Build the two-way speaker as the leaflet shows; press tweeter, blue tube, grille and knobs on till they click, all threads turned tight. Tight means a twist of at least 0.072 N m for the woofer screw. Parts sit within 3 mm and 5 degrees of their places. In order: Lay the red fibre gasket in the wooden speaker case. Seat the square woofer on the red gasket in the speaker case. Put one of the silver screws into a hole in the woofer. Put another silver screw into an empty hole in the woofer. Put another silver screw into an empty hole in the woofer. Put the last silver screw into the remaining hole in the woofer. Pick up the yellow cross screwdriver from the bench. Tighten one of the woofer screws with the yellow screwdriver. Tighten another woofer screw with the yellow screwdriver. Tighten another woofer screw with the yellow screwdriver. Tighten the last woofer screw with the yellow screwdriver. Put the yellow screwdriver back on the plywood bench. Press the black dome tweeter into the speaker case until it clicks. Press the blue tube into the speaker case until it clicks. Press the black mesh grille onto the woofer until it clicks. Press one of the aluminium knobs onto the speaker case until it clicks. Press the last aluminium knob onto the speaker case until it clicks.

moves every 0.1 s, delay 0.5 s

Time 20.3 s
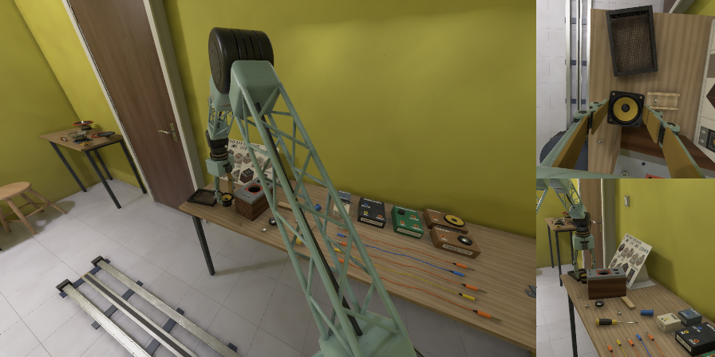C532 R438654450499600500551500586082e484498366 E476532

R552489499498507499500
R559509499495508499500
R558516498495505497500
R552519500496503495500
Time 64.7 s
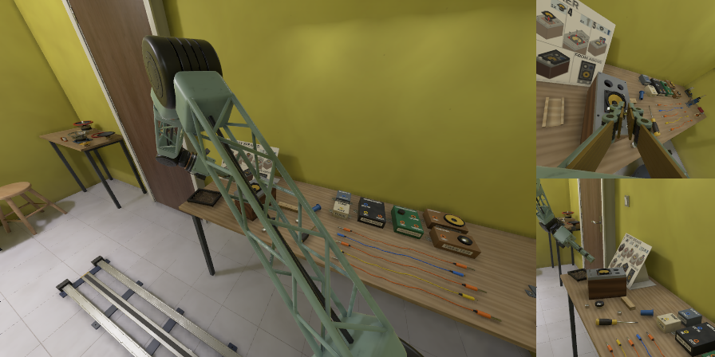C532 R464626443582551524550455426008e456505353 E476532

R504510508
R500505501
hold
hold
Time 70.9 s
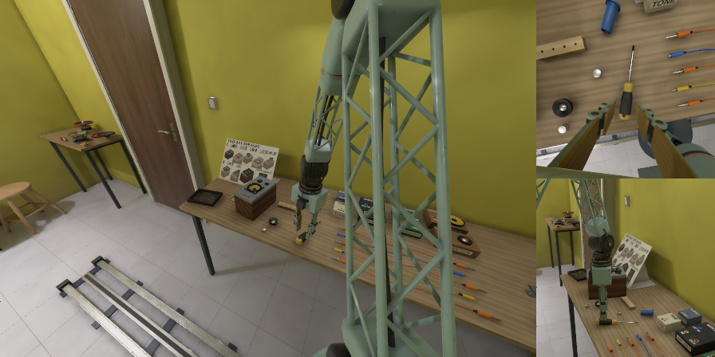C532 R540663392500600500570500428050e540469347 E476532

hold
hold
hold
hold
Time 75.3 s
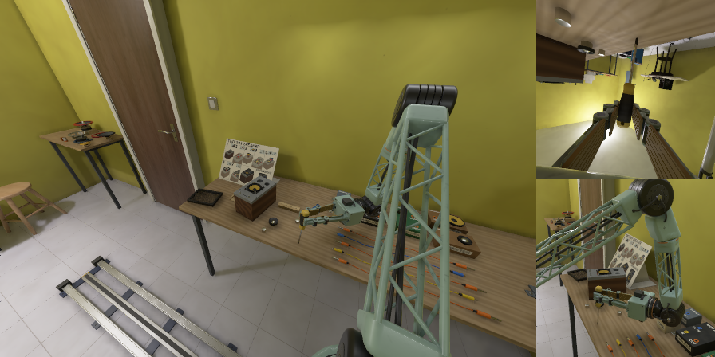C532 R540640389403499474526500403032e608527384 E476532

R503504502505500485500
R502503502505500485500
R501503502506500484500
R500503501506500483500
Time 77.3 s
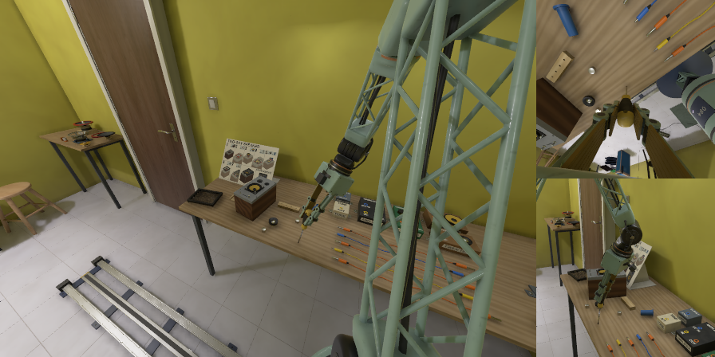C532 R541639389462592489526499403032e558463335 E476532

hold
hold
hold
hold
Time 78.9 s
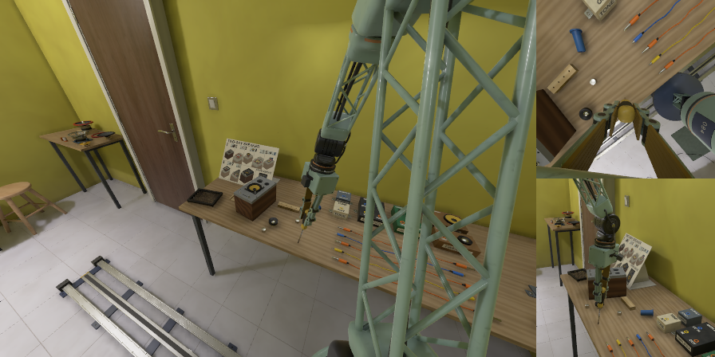C532 R540639388488599497526500403031e546458325 E476532

R485486513504468501500
R484485513505468501500
R485486513505468501500
R486486513504468501500
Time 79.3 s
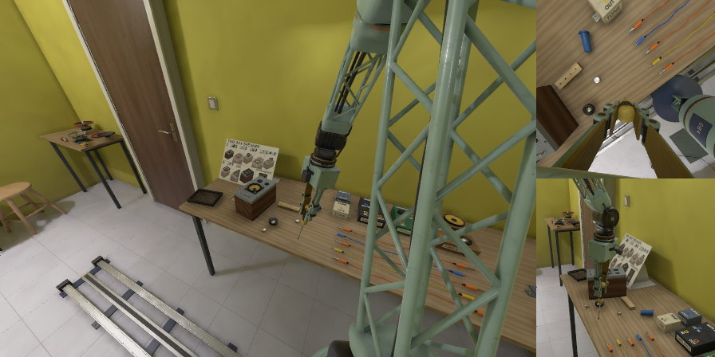C532 R538632390488599498534502406031e544455319 E476532

R486486514504468501500
R485486513504468501500
R485486513504468501500
R485486513504468501500
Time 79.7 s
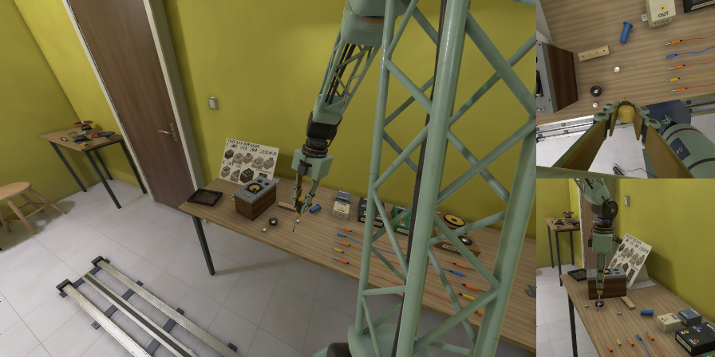C532 R532626395489599498574506433031e541454318 E476532

R485486513504468501500
R485486514505468501500
R485486513505468500500
R485486513504468500500
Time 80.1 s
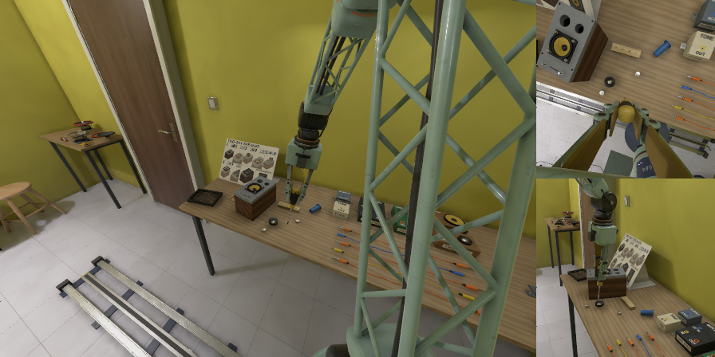C532 R525620401490599498597509478031e538454317 E476532

R485487513504468500500
R485487514504468500500
R484487513504468500500
R485487513504468500500
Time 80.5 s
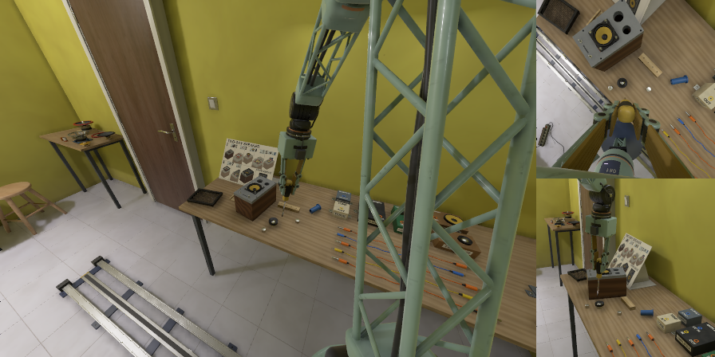C532 R519613407490600499596510528031e536454317 E476532

R485488514504468500500
R485488513504467499500
R485488513504468499500
R485488513503468499500
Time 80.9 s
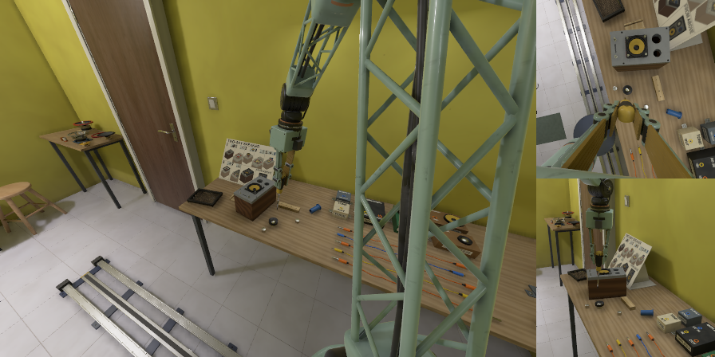C532 R512607413491600500570506571031e533454317 E476532

R485490513503468499500
R485491513503468499500
R484492513503468499500
R484493513503468499500
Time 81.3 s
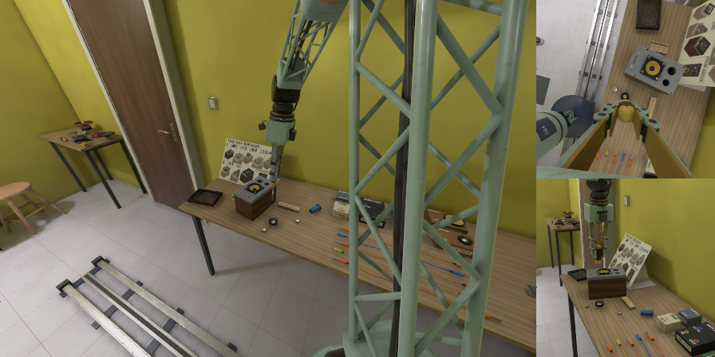C532 R505602419493600501526501596031e530455319 E476532

R485494513502467499500
R485496513502467499500
R485498513502468499500
R485499513502468498500
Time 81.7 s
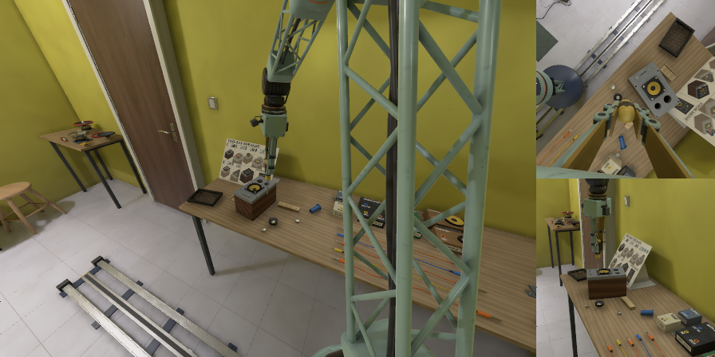C532 R499597424494600502477497597031e527456321 E476532

R485501512501468498500
R484504512500467498500
R485505512500468498500
R488504511500472499500
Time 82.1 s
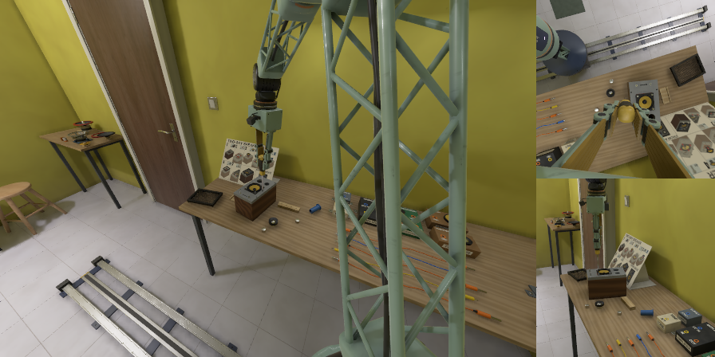C532 R492594430495600502432495573031e523459326 E476532

R490505509500477499500
R494509505500486500500
R498513501
R500509500
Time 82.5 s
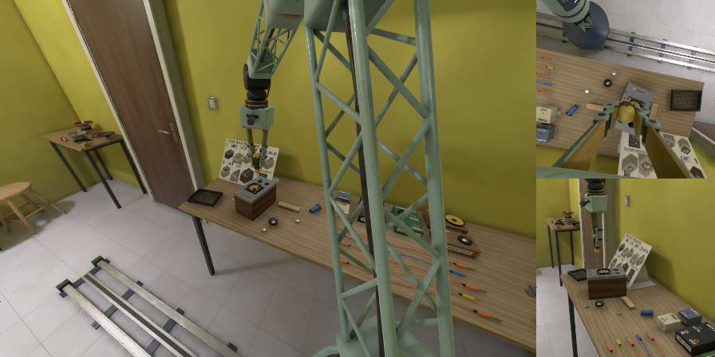C532 R485595436498600501405498531031e519462332 E476532

hold
hold
hold
hold
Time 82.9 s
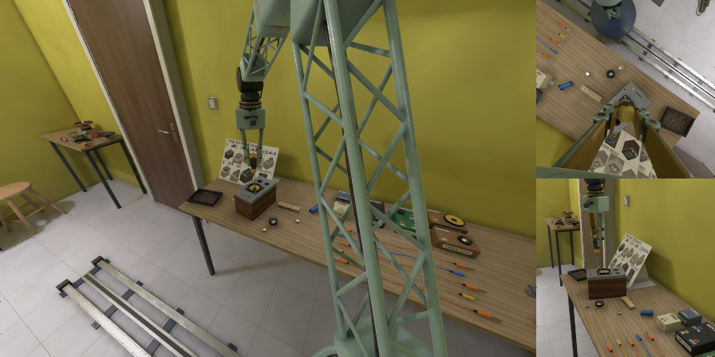C532 R480597440500600500400500497031e515466337 E476532

R500502500
R500503500
R500505500
R500505500
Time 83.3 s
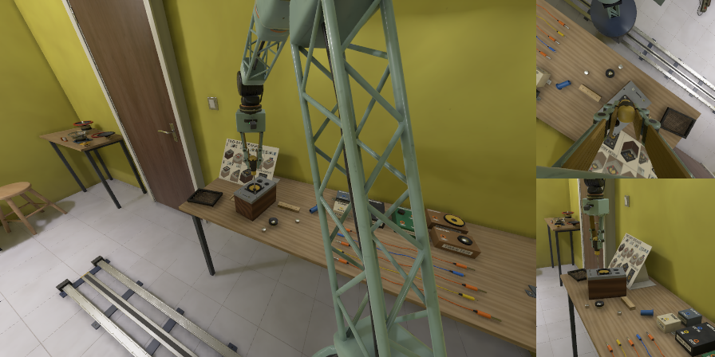C532 R480600439500600500400500497031e515466338 E476532

R500504500
R500503499500503499500
R500502500500517500500
R500503500500531500500
R500504501500538500500
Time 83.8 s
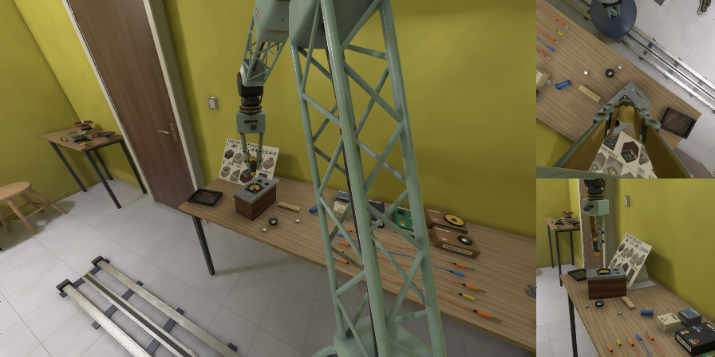C532 R480601440500600500400500497031e515466338 E476532

R500504500500539500500
R500504501500540500500
R500504501500540500500
R500504500500540500500
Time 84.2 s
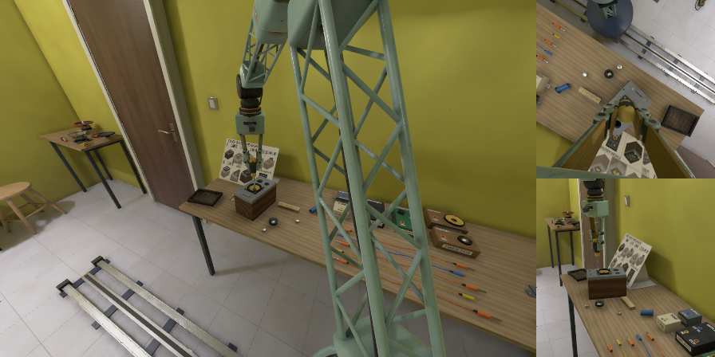C532 R480602440500600500400500508031e514467339 E476532

R500504500500541500500
R501504500500541500500
R501504501500541501500
R501504501500541501500
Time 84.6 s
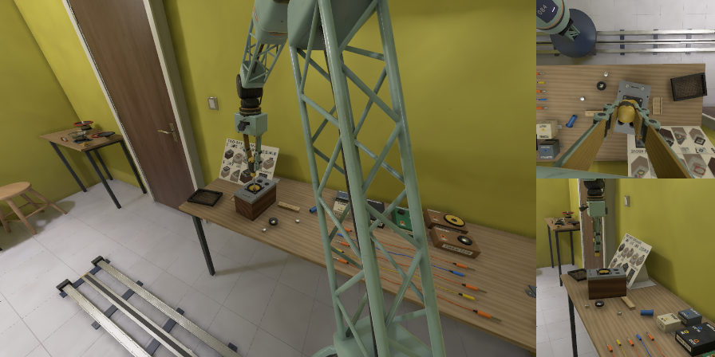C532 R480602440500600500422500562031e514467339 E476532

R500504501500541500500
R500504501500541500500
R500504500500540500500
R501504500500540501500
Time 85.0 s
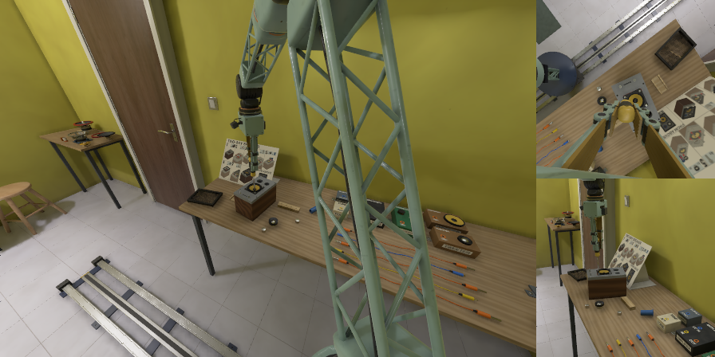C532 R480602440501600501473500596031e514467339 E476532

R501504500500541501500
R501504500500541501500
R500504500500541501500
R500504500500541500500
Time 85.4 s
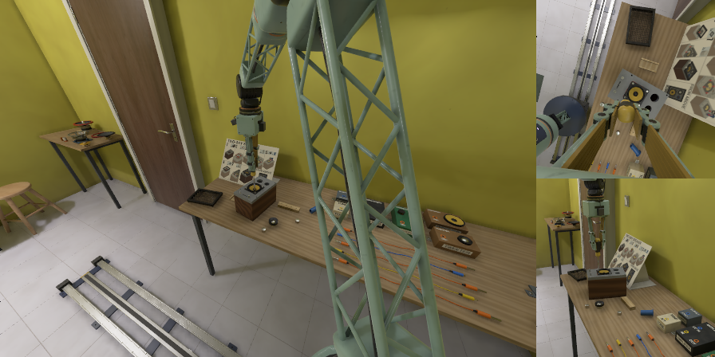C532 R480602441501600500535499594031e514467339 E476532

R500504500500541500500
R501504500500541501500
R501504500501540501500
R500504500501540501500
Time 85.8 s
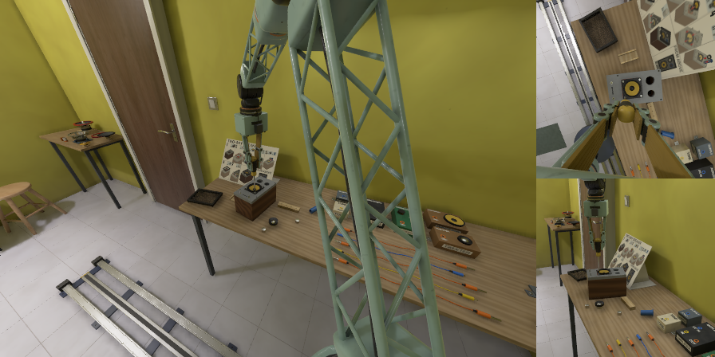C532 R481602440500600500578500562031e514467339 E476532

R500504500500540500500
R500504500500539500500
R500504500501539500500
R500504499501539500500
